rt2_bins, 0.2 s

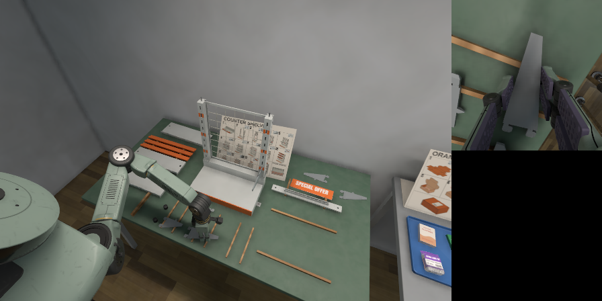R 537 -185 766, 0 0 -100, -93 -37 0, 35. Base. Camera 140 -499 1796, 64 31 -70, 41 -91 -2

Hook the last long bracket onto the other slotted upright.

0 128 128 128 128 128 128 205 128 128 128
